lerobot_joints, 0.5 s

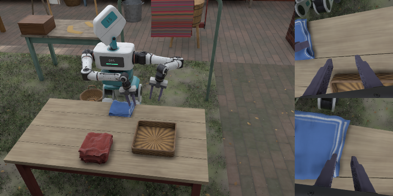R joints 89 -14 -89 76 89 -81 90, 365 200 846, 0 18 -98, 0 98 18, 35. L joints 95 80 -76 104 105 -100 28, 401 389 952, 5 -20 -98, -1 98 -20, 56. Torso joints 277. Base. Camera 1912 596 2106, -79 -14 -60, -15 99 -3
{"right_j1.pos": 88.9, "right_j2.pos": -14.3, "right_j3.pos": -88.9, "right_j4.pos": 75.9, "right_j5.pos": 88.6, "right_j6.pos": -80.9, "right_j7.pos": 90.0, "right_grip.pos": 27, "left_j1.pos": 94.5, "left_j2.pos": 80.1, "left_j3.pos": -75.9, "left_j4.pos": 104.2, "left_j5.pos": 105.0, "left_j6.pos": -100.2, "left_j7.pos": 27.9, "left_grip.pos": 44, "t1.pos": 276.8, "forward.pos": 0.0, "left.pos": 0.0, "turn_left.pos": 0.0}

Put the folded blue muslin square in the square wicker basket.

{"right_j1.pos": 92.9, "right_j2.pos": -7.4, "right_j3.pos": -86.1, "right_j4.pos": 84.1, "right_j5.pos": 91.8, "right_j6.pos": -83.7, "right_j7.pos": 91.5, "right_grip.pos": 30, "left_j1.pos": 93.8, "left_j2.pos": 79.8, "left_j3.pos": -74.9, "left_j4.pos": 105.1, "left_j5.pos": 105.0, "left_j6.pos": -100.1, "left_j7.pos": 29.1, "left_grip.pos": 44, "t1.pos": 276.4, "forward.pos": 0.1, "left.pos": 0.0, "turn_left.pos": 0.0}
